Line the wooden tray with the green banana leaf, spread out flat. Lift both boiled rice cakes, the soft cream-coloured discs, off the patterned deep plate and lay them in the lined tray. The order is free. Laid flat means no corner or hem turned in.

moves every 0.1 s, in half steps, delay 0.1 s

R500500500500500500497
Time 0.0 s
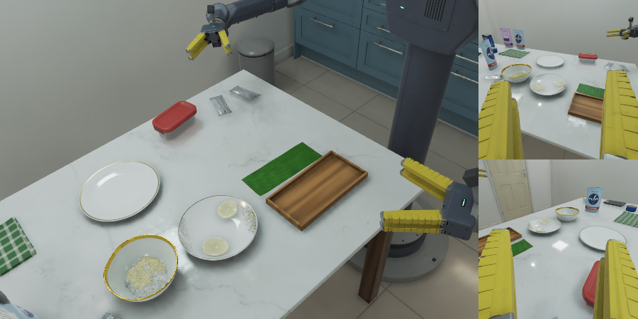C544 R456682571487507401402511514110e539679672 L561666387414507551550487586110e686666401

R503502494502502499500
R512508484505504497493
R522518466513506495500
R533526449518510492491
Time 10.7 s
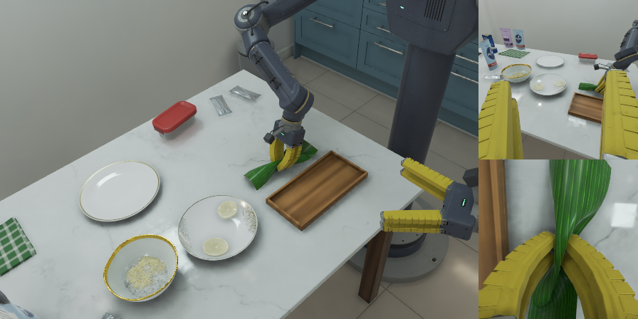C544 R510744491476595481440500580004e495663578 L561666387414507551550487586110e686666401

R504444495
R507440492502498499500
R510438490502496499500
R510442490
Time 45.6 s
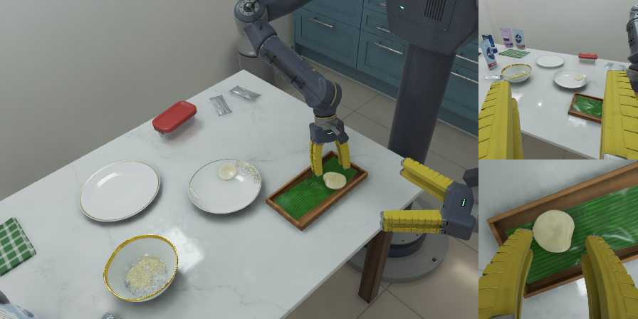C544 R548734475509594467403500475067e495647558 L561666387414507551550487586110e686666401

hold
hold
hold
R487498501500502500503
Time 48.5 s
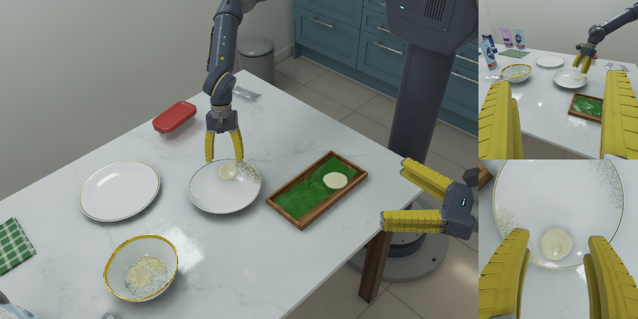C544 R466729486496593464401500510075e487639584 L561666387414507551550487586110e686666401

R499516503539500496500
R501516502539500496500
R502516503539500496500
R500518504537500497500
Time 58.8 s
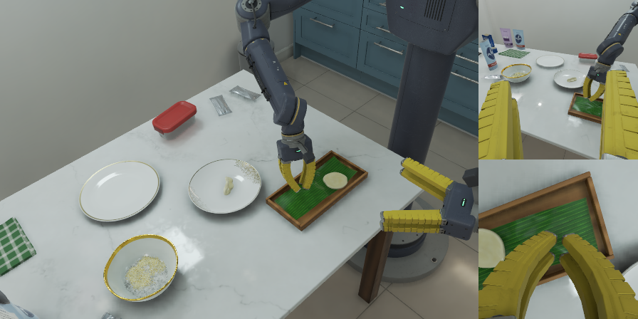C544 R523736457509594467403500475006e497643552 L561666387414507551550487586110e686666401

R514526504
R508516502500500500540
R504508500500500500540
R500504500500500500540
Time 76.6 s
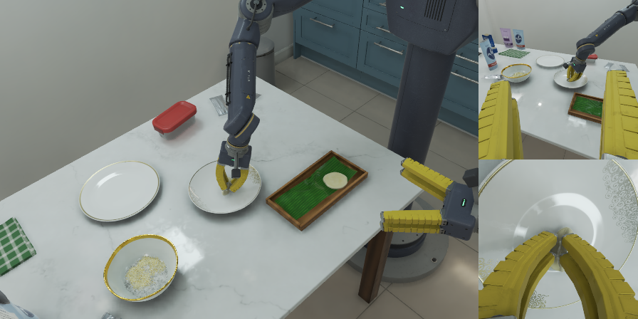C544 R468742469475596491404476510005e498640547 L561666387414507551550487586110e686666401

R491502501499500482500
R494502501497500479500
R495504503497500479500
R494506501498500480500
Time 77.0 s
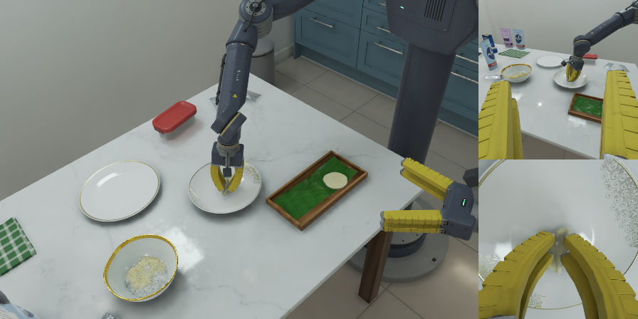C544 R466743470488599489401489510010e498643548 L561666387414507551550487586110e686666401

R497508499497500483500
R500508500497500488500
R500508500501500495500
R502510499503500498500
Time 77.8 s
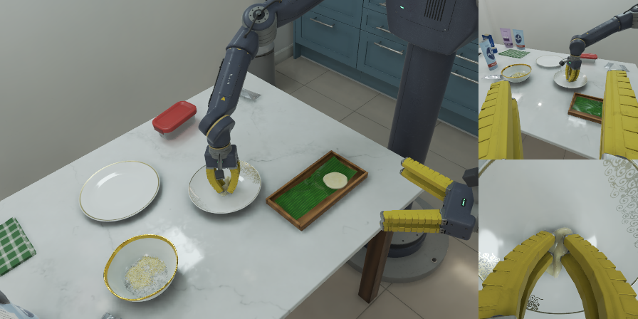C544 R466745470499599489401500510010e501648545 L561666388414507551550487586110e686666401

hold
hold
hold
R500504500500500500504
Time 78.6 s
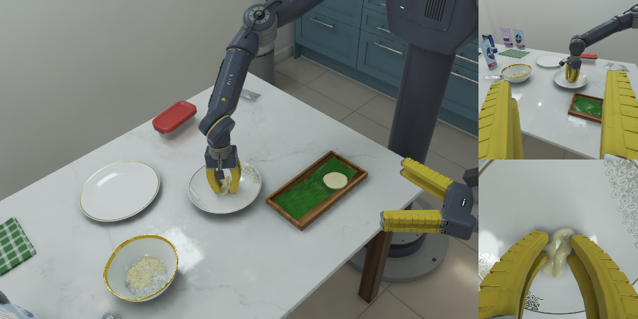C544 R466745470499599490401500510027e501649545 L561666387414507551550487586110e686666401

hold
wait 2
R500504500503500501500
R500506500506500499503
R502506499509500499500
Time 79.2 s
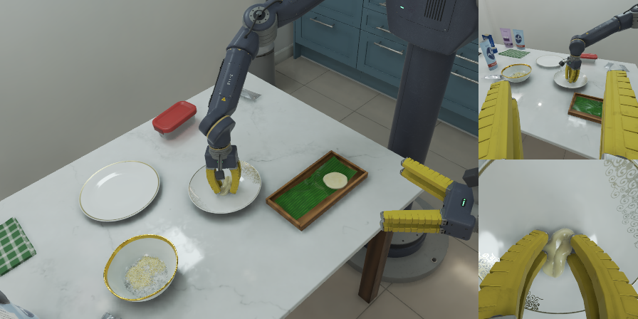C544 R466745470499600491401500510028e502648544 L561666388414507551550487586110e686666401

R500504500509500499508
hold
R500504500
hold
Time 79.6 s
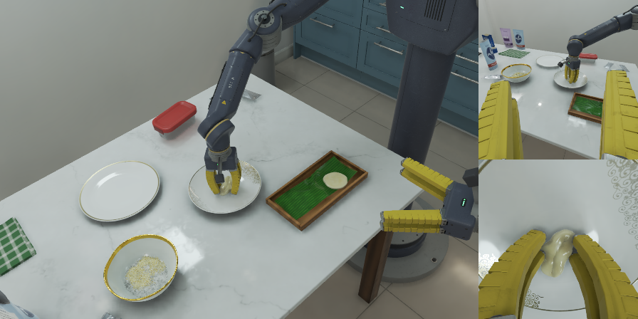C544 R466745470500600495401500510037e505649540 L561666387414507551550487586110e686666401

hold
hold
hold
R500504500500500500503
hold
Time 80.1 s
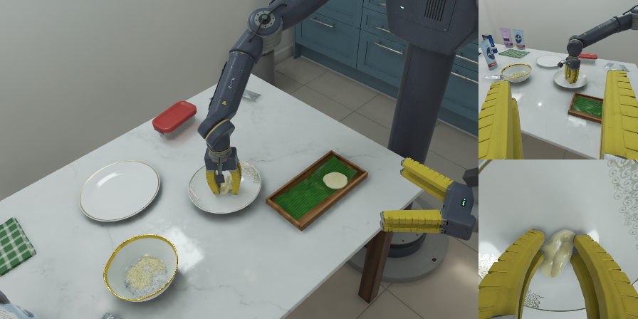C544 R466745470500600496401500510037e505649540 L561666387414507551550487586110e686666401

hold
hold
hold
hold
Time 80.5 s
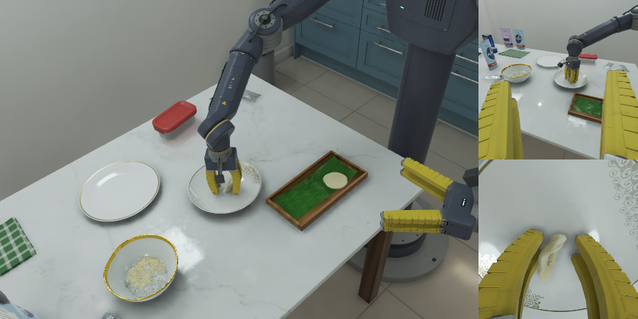C544 R466745469500600496401500510041e505650540 L561666387414507551550487586110e686666401

hold
R498498501
R498492501
R499484503498500501500
R501478506
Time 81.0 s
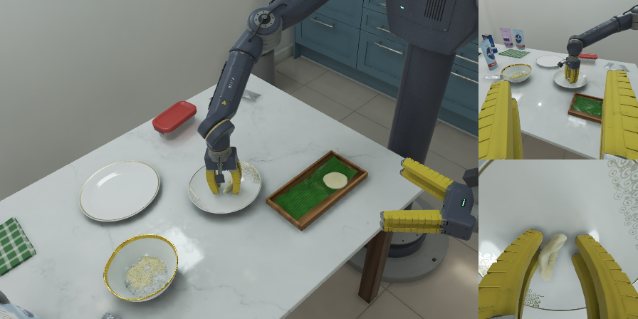C544 R466745470500600496401500510042e504649540 L561666387414507551550487586110e686666401

R505470513494500501500
R512468516491500501500
R510470517491500501500
R509478511
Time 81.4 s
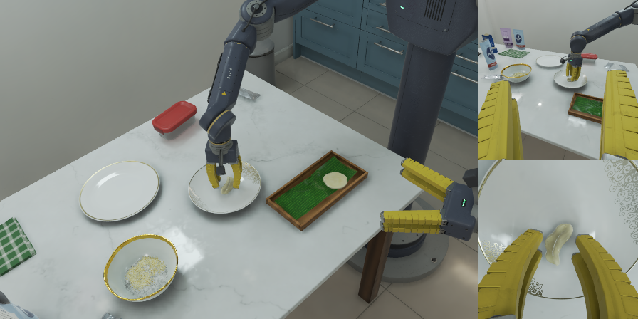C544 R467739472499600492401500510043e498643548 L561666387414507551550487586110e686666401

R504488507497500499500
R502496503
hold
hold
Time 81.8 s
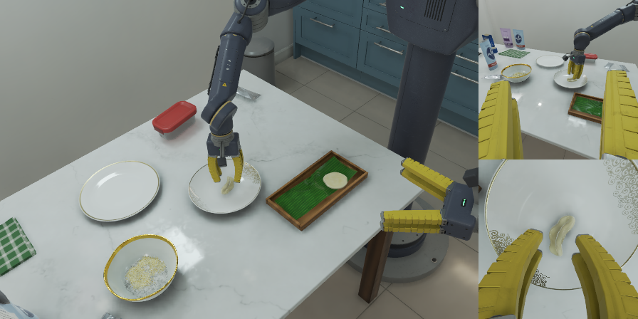C544 R468736474499599489401500510043e495640553 L561666387414507551550487586110e686666401

R500502500500500500494 L492506507503498498489
R499502503502500499491 L482512517508494493478
R500502504 L468524532515488487500
R500502507503500501490 L457532546520484482466
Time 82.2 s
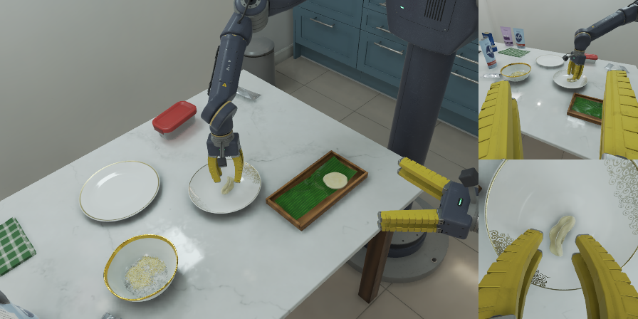C544 R468737474499599490401500510040e496640553 L559667389413507550548484586110e686667402

R499502510503500501500 L443544558526480478500
R499504510504500500495 L434548566529476474465
R500504512 L430552570532474472500
R502504511504500500494 L433550568531474473480
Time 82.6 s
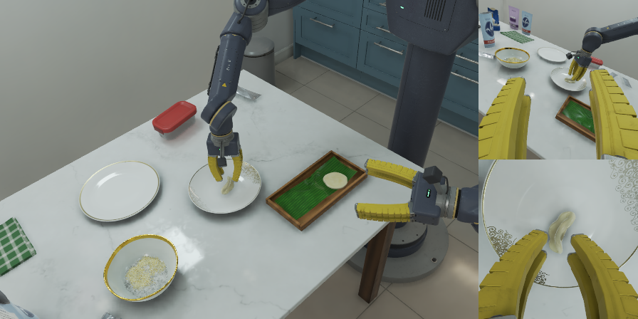C544 R468737475499600492401500510028e495640553 L548675400409513540532463587074e684669402

R499502510 L445544557526478478500
R499502505 L456534544520482482500
R500502507502500499500 L462530538518484483500
R499502505502500499495 L467524535514488485487
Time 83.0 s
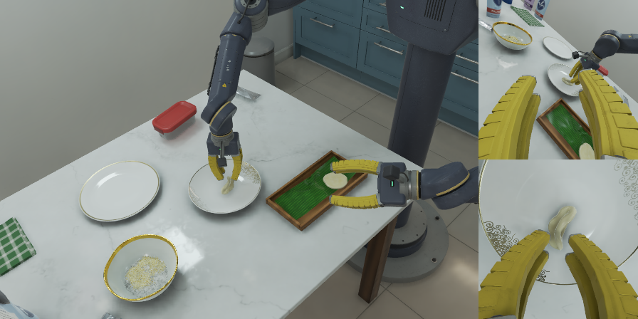C544 R468738477499600494401500510024e495640553 L536684412407522528511443582055e678665399

R499502503503500501500 L476518523512490489500
R499502503 L484512516509494492500
R501500502 L489510518508498493500e482490497
R499500503 L488512519508498493500e492534509
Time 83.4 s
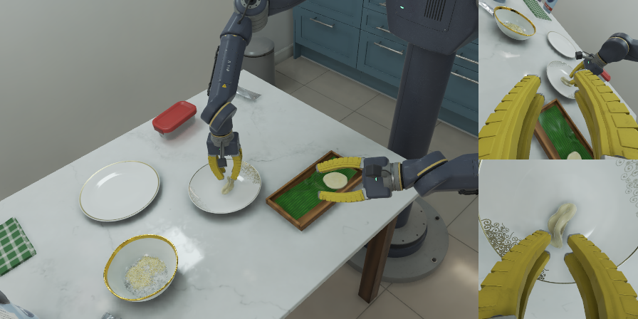C544 R468738478499600495401500510020e495640553 L531688418407527524501436577043e670652394

R501500502502500499500 L486514512508494493500e494552517
L485512511506492494500e492550518
R501500502 L485512511506492494500e492546518
R499500503 L485510513506494494500e489544518
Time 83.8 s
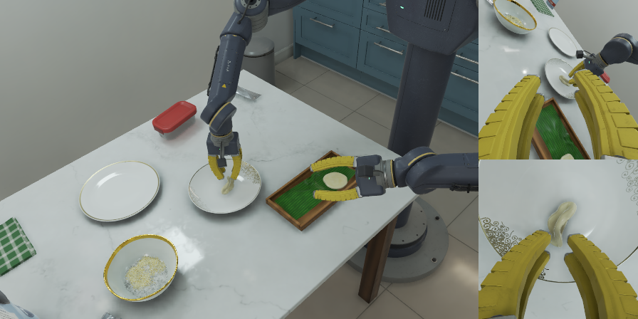C544 R468738479499600496401500510020e496640553 L528690421407530522496432573043e668660397

R499502503 L485512513506494494488e488544519
R500502504502500499500 L470522531514490488500
R500502507 L450540554523482480476
R498502508503500501500 L435550567531476473500
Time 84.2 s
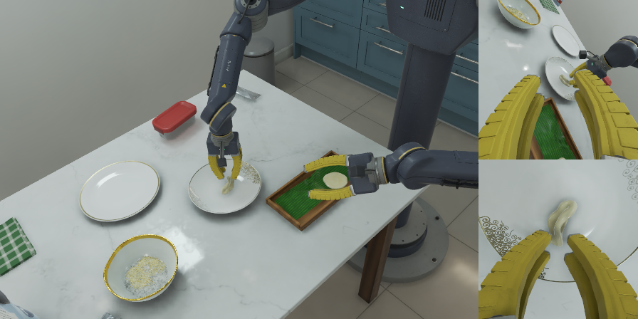C544 R468738479500600497401500510020e495640553 L524693425408534520489428569043e664669401

R500502507503500501500 L432554569532472472468
L432552569531472473500e403562560
L432554574531474473487
L433550571531474473500
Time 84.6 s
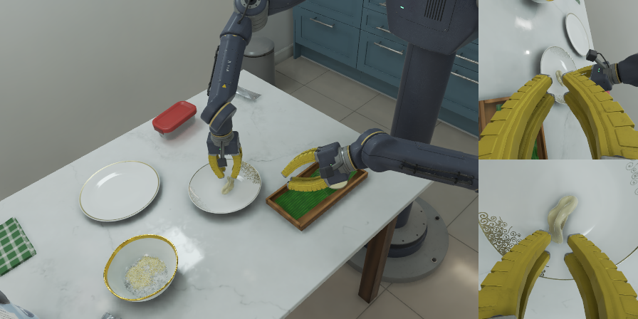C544 R468739480500600498401500510020e495640553 L511704439413547513464420548011e646686413

L433552571530476471500
L435550563525480476500
L439548554520484482500e421514555
L445548545512488489500e437512550
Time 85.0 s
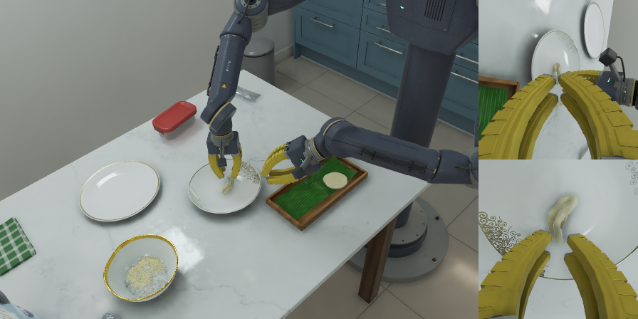C544 R468739481500600498401500510020e495640553 L497714453421560510443421523004e627693426

L448544537506494494500
L454542529
L461536520
L471528514
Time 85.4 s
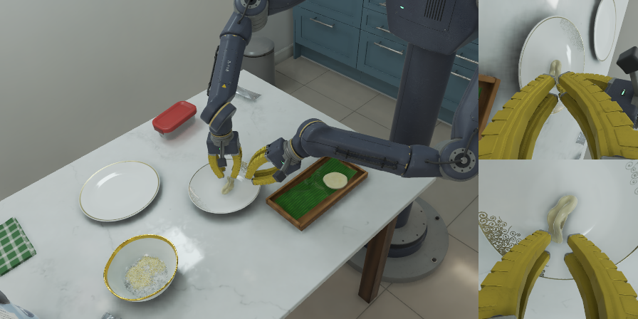C544 R468739481500600498401500510020e495640553 L486723461424564510438423515004e615695436

L481518511
L491510505
L497502502
L499500498
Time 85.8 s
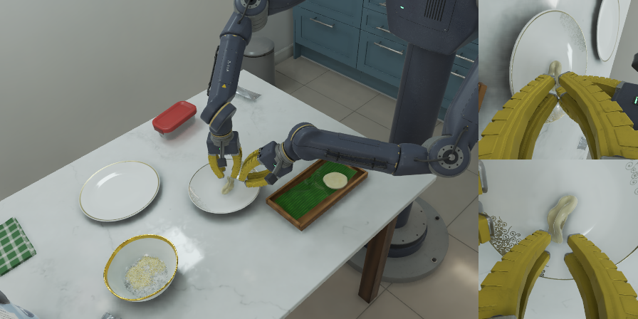C544 R468739480500600498401500510020e495640553 L482728463424564510438423516004e611696440

hold
hold
R500502500
R500506500
R500510500
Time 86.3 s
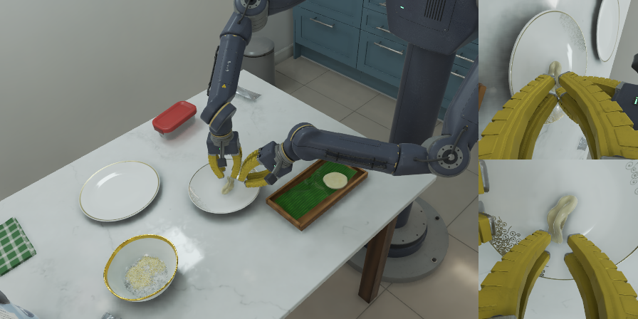C544 R468739481500600498401500510020e495640553 L482728463424564510438423516004e611696440

R500514500
R502516499
R502516499
R500514500
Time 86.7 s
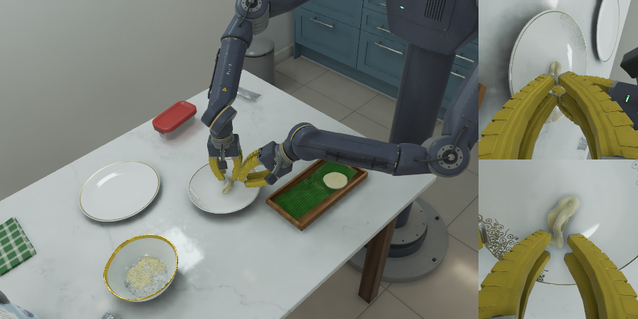C544 R468742480500600498401500510020e496642552 L482728463424564510438423516004e611696440

R500510500
R500506500
hold
hold
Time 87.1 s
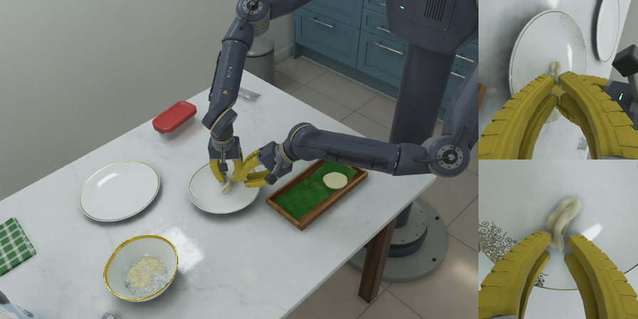C544 R468744480500600498401500510020e497644552 L482728463424564510438423516004e611696440

R501502502500500500486
hold
R503504501
R503504498
R503504498
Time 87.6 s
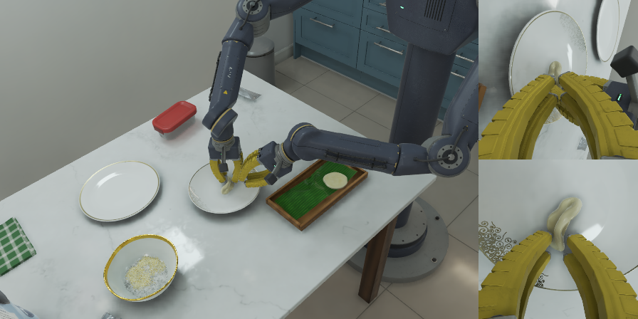C544 R468744481500600498401500510013e497644552 L482728463424564510438423516004e611696440

R500502500
hold
hold
R500500500500504496500
R500498500497506490500
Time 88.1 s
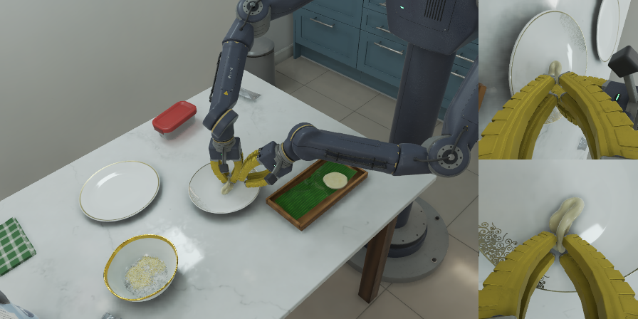C544 R468745480500600498401500510005e497644552 L482728463424564510438423516004e611696440

R502496499494510482500
R500496500492514479500
R501494497491516477500
R501496497489516476500
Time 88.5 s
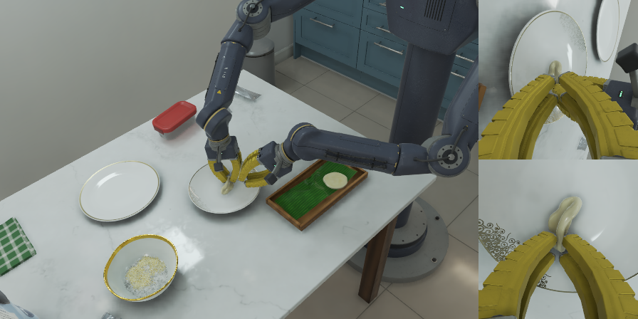C544 R469744480510599495402511517005e497647553 L482728463424564510438423516004e611696440

R501498497490514478500
R499500498493512483500
hold
R500500500498502497500
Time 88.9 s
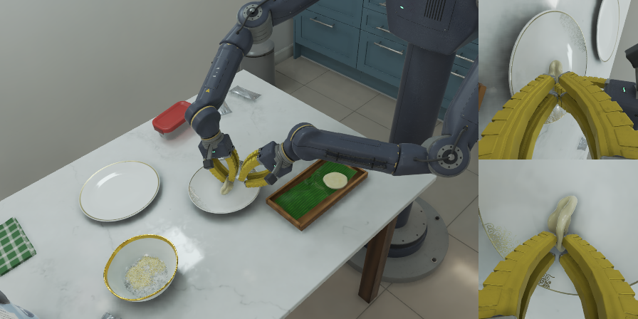C544 R469743480523596487407526525005e498651553 L482728463424564510438423516004e611696440

hold
hold
hold
L492506502499500498500
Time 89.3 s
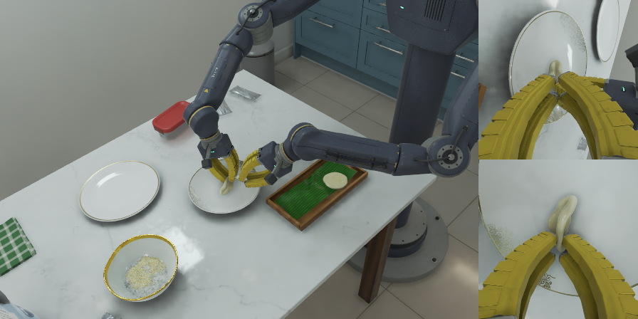C544 R469743480525596486408528526005e498651553 L482728463424564510438423516004e611696440

L480514505
L466522508500502496500
L456528512501504495500
L450532513501506495500
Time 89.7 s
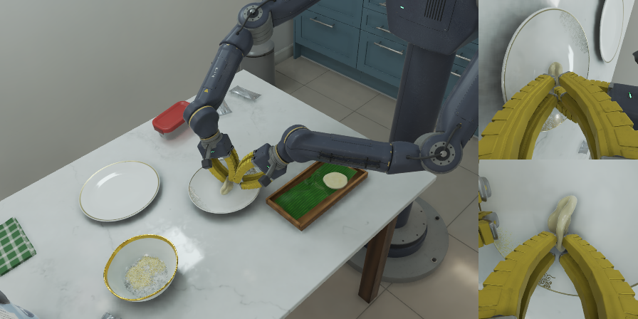C544 R469743480525596486408528526005e498651553 L477731464425565511436425516004e608695443

L452534514500506496500
L460528511498502497500
L472526512
L482524508499500498500
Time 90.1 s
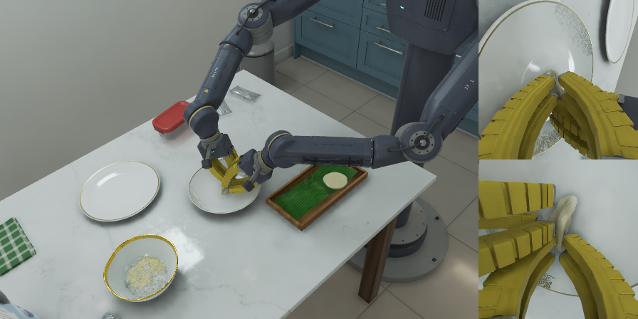C544 R469743480525596486407528526005e498651553 L468738467428568513435427518004e597691450

L487520505
L490516503
L497514502500500500496
L498510501
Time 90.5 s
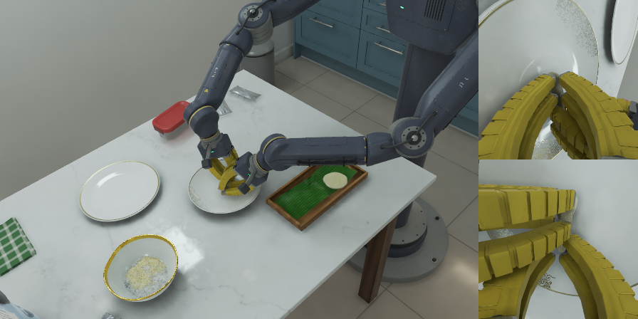C544 R469743480525596486408528526005e498651553 L465741468428568513434427519004e593691454

L498508501
L498506501500500500509
L500504500
hold
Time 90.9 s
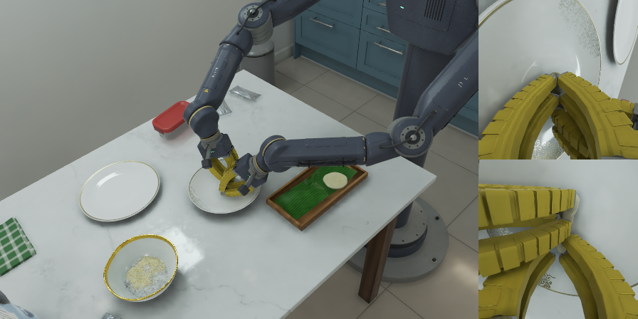C544 R469743480525596486408528526005e498651553 L465743468428568513434427519000e593691455

hold
hold
hold
L500504500
L500506500
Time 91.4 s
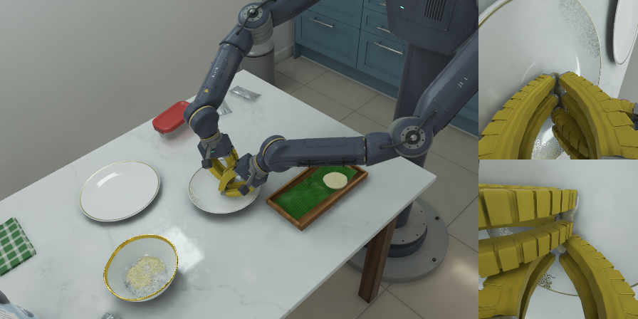C544 R469743480525596486408528526005e498651553 L465742468428568513434427519004e593691455

R497498499
R494498501
R490498503
R489498504
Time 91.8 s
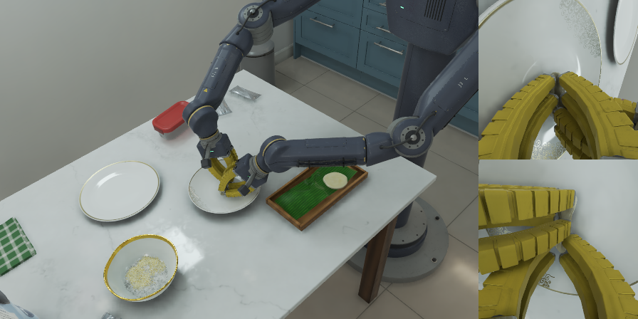C544 R468743480525596486407528526005e498651553 L465743468428568513434427518003e593691455

R486498504
R485498502
R486498504
R489498504
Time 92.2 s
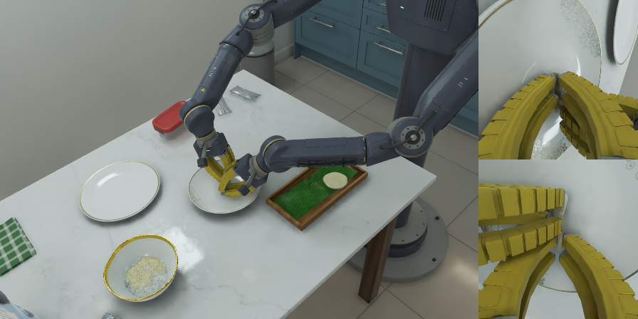C544 R465743481525596485408528526005e499651552 L465743468428568513434427518003e593691455

R490498503
R491498501
hold
R498500501
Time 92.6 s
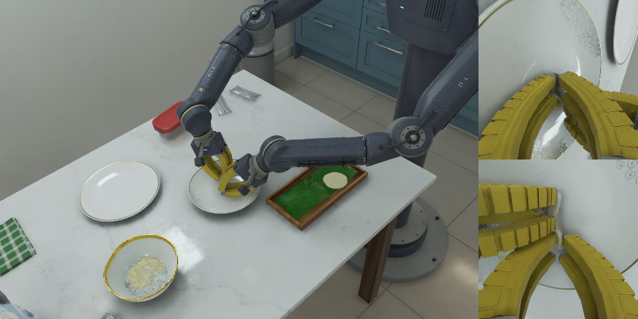C544 R463742481525596485408528526005e499652551 L465743468428568513434427518004e593691455

hold
hold
R497500499501500502500
R496502500503500505500
R494502501502500508500
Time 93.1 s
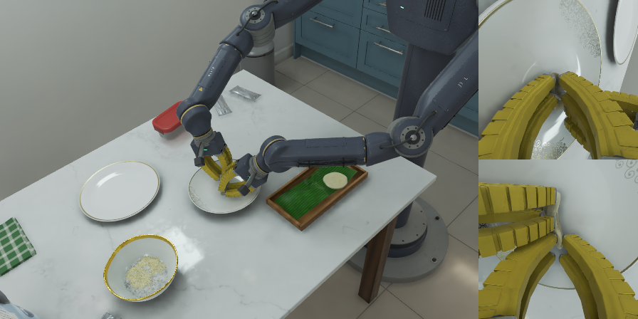C544 R463742481524596486407527526005e499652551 L465743468428568513434427518004e593691455

R492504502501500509500
R489504504502502508500
R489504504503500510500
R490502503502500508500
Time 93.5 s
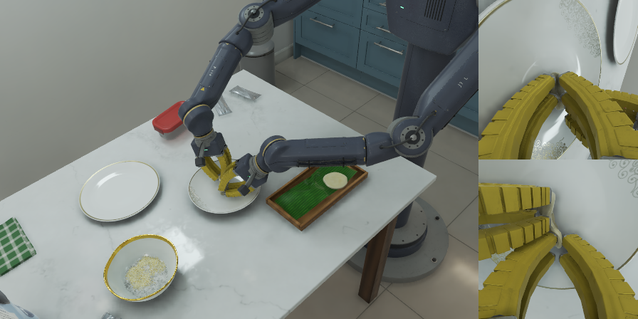C544 R462743482519597487406522527005e499651552 L465743468428568513434427518004e593691455

R492500502501500506500
R494500501
R496500500
hold
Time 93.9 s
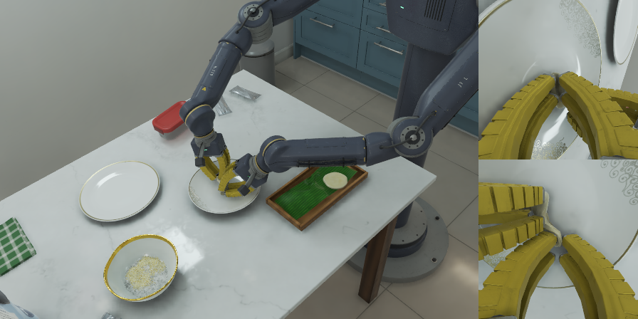C544 R460743482515598488405517527005e498650552 L465743468428568513434427518003e593691455

hold
L500504500
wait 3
L500500500
hold
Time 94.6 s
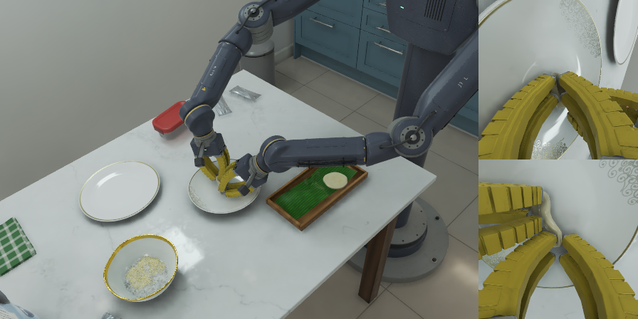C544 R460743482515598488405517527005e498650552 L465743468428568513434427518003e593691455

hold
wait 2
R500498500500500500515 L500504500
R502498499 L500506500
R503496498499500498500 L500506500
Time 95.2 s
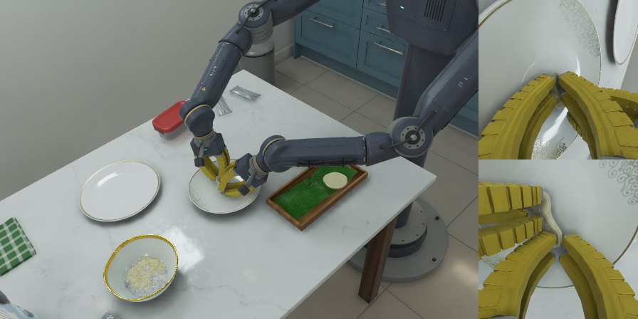C544 R460743482515598488405517527005e498650552 L465743468428568513434427519004e593691455

R506494499500500496500 L500506500
R506490499499500494500 L500506500
R510488497498500492500
R511486496497500490500
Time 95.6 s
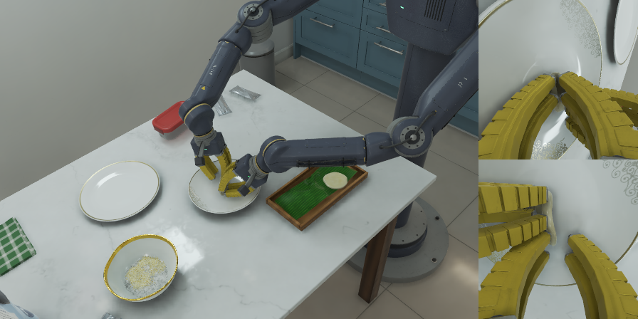C544 R461742482517598488406520527022e498649552 L465743468428568513434427518003e593691455

R511488496497500490500
R508492498498500492500
R506496499499500494500
hold
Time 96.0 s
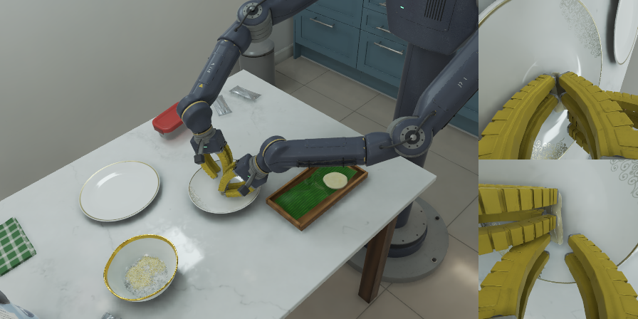C544 R463739481523596486407526526022e498649553 L465743468428568513434427518003e593691455

R502500499
hold
hold
R500502500503494505500 L500506500
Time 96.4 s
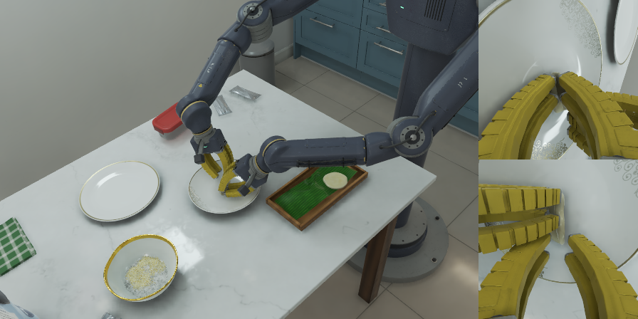C544 R464739481524596486407527526022e498649552 L465743468428568513434427518003e593691455

R500504500506488510500 L500508500
R501508497507482512500 L500508500
R498514497507482512500
R499518498505488509500
